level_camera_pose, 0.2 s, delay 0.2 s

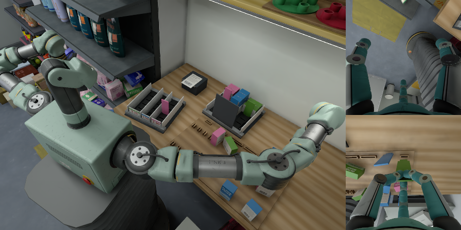R 497 760 455, 0 100 -1, 25 -1 -97, 2, tips 0 -7 146, 6 3 146, -11 7 147. L -503 724 831, 0 100 0, 97 0 22, 142, tips 0 82 147, 71 -41 147, -71 -41 147. Base. Camera 929, 0 75 66, 100 -1 0
R624690364500600499525499403002t500500500i500500500m500500500 L374681458500600500597500522142t500500500i500500500m500500500 B500500500

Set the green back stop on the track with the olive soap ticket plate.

R600683371500600499528499404000t500510495i487493492m515491491
